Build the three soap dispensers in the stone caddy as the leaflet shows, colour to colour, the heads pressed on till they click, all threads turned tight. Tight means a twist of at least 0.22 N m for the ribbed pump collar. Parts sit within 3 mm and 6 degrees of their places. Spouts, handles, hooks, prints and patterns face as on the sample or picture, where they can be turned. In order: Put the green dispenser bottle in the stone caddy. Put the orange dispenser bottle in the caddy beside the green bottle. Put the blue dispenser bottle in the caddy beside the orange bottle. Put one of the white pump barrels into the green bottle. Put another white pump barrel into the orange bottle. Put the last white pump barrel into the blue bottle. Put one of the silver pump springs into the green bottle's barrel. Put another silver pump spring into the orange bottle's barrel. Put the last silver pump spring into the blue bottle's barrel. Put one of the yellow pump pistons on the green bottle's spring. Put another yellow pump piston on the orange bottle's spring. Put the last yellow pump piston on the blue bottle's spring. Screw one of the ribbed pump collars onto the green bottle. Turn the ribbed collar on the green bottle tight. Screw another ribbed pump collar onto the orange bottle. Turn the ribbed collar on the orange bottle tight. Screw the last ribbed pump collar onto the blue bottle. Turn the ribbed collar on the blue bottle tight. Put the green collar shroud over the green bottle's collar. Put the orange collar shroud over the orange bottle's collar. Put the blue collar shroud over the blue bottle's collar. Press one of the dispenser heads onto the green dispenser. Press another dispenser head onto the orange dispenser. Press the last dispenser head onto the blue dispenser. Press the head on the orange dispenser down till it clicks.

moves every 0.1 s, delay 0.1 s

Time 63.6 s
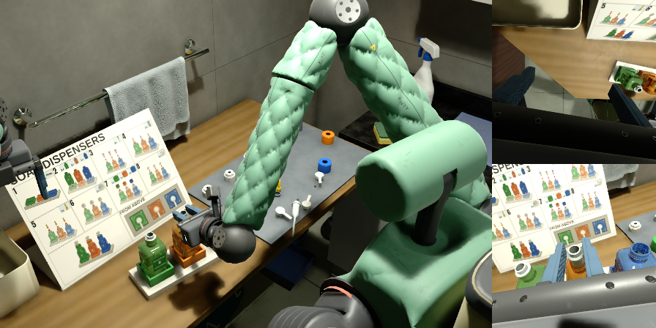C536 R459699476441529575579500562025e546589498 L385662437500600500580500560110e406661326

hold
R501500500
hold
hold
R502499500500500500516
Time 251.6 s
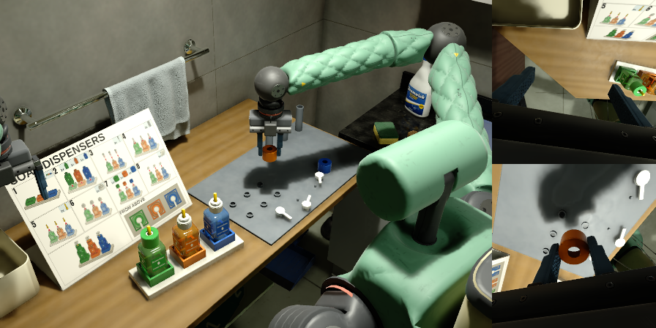C536 R510701535500600501600500500040e629635576 L385661437500600500580500560110e406661326

R465483454500492501500e446485492
R465483453499492501500e445485489
R464482453499492500500e443485486
R464483453500492500500e443487484
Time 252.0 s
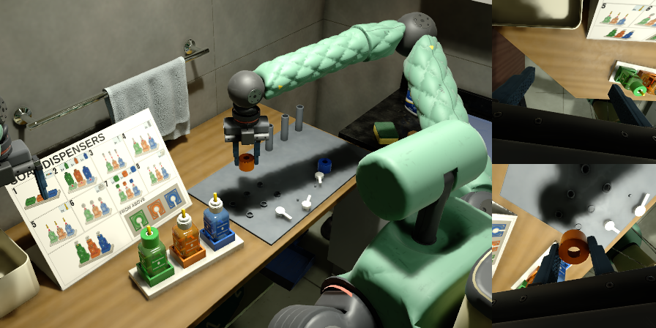C536 R494694515500600501599500511040e607627571 L385662437500600500580500560110e406661326

R464482452500491501500e444489481
R465483453500492501500e446490479
R465482453500492501500e445491477
R466483454500492500500e447493476
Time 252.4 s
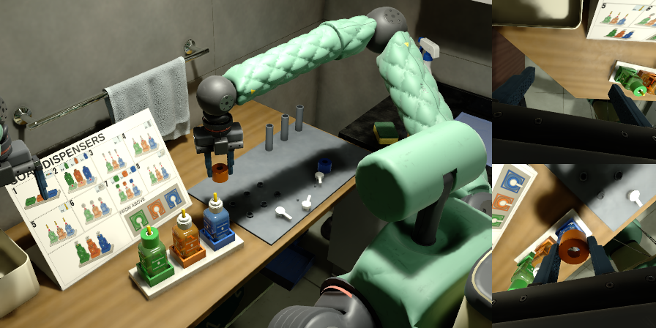C536 R478687495500600501597500524040e584621562 L385662437500600500580500560110e406661326

R466485455500492500500e448495474
R468489458500492501500e451498474
R474499465500494501500e458503479
R482510475499496501500e467508486
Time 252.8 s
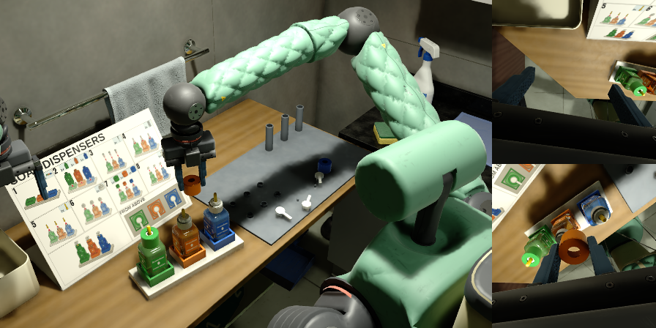C536 R464683477500600502594500534040e566618551 L385662437500600500580500560110e406661326

R492514487
R498511496
R502505500500500500500
hold
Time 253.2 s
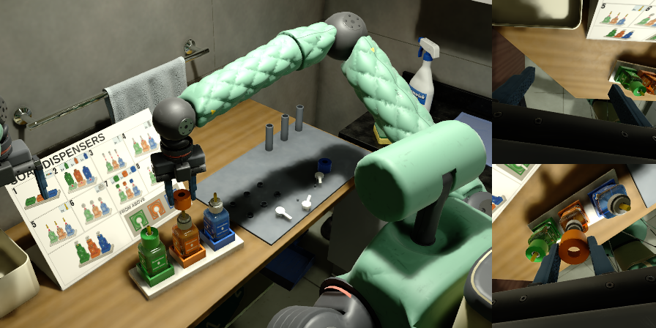C536 R461688474499600500593500536040e561620550 L385661438500600499580500560110e406661326

hold
R501499500
hold
hold
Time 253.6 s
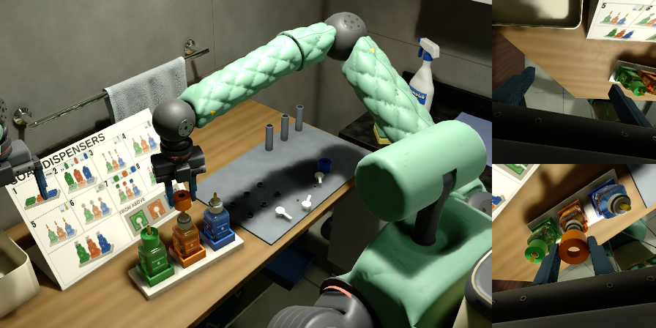C536 R461688474500600501593500536040e561620550 L385662437500600500580500561110e406661326

R502498501
hold
hold
hold
R501503500
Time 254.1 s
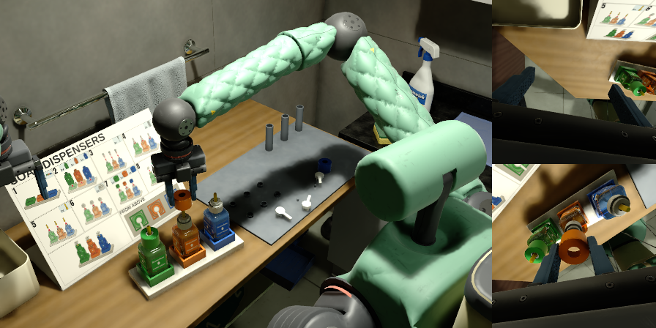C536 R461688474500600501593500536040e561620550 L385662437500600500580500560110e406661326

R501507500500500501500
R501513500
R501517499500501501500
R501517499500507500500
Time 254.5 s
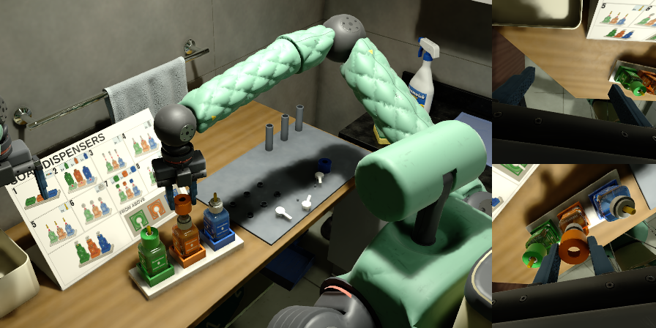C536 R461694474499600501594501535040e560623551 L385662437500600500580500560110e406661326

R502513500500515500500
R502508500500518500500e496496494
R502505499500519501500
R501503499500519501500
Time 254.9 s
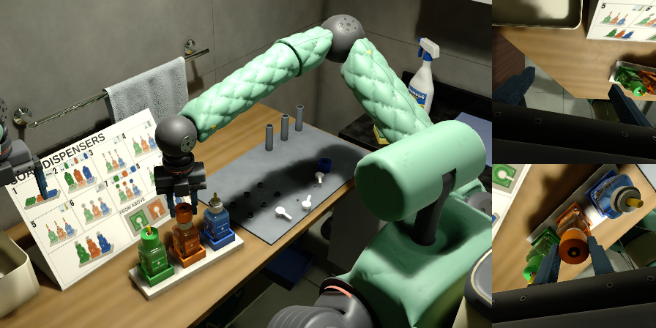C536 R461699474499600501599501512040e560621550 L385662437500600500580500560110e406661326

R501502500500519500500
R501502501500518500500
R501501500500517500500
R502501500500511500500
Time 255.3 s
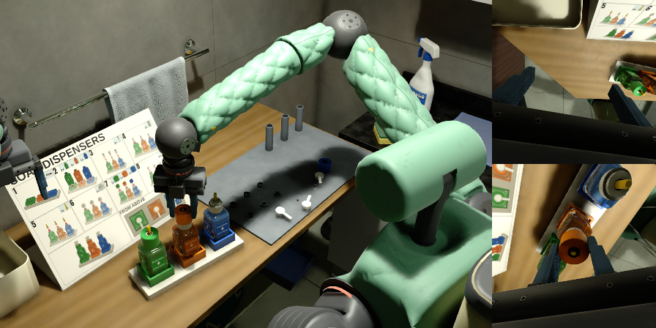C536 R461700474499600501599501485040e561618548 L385662437500600500580500561110e406661326

hold
hold
R501501501500501500500e495501498
R501503501500506501500
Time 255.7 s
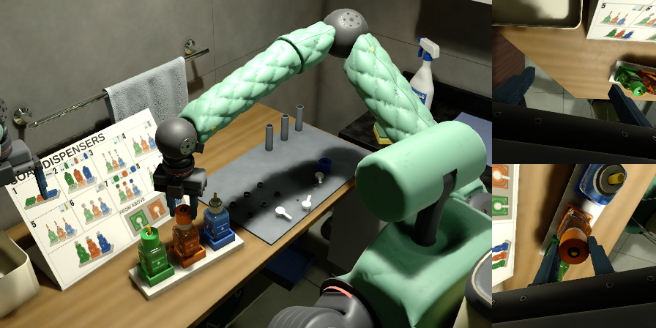C536 R461700474499600500598501480040e561617547 L385662437500600500580500560110e406661326

R502505500501511501500
R502507500500513500500
R501508500500512500500
R501508501500511500500
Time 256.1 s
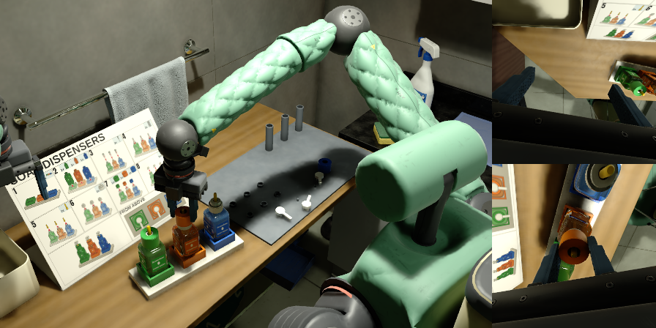C536 R461702474499600501593501463040e561615545 L385662437500600500580500561110e406661326

R502507501500511500500
R502507500500512500500
R502508500501514500500
R501506501501511500500
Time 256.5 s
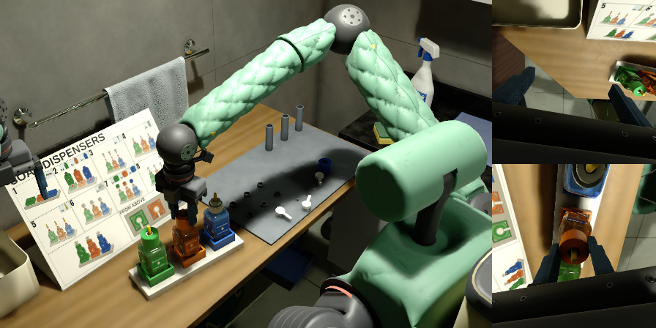C536 R461704474499600501585501447040e561613544 L385662437500600500580500560110e406661326

R501504501500506501500e495500496
hold
hold
hold
